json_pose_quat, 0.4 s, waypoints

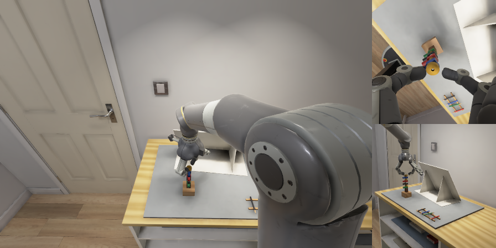R 479 225 998, 2 -1 -100, 90 -43 2, 28, tips 0 -27 158, 30 125 157, 0 25 161, -30 121 160. Base. Camera 26 170 1575, 80 12 -59, 15 -99 0
{"arm": {"position": [0.479, 0.225, 0.998], "rotation": [0.008, 0.845, 0.534, 0.007], "gripper": 0.028, "thumb": [0.000, -0.027, 0.158], "index": [0.030, 0.125, 0.157], "middle": [0.000, 0.025, 0.161], "ring": [-0.030, 0.121, 0.160]}, "base": [0.000, 0.000, 0.000]}

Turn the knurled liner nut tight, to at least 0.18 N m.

{"arm": {"position": [0.479, 0.227, 0.998], "rotation": [0.005, 0.578, 0.816, 0.009], "index": [0.030, 0.124, 0.158], "middle": [0.000, 0.025, 0.160], "ring": [-0.030, 0.124, 0.157]}}
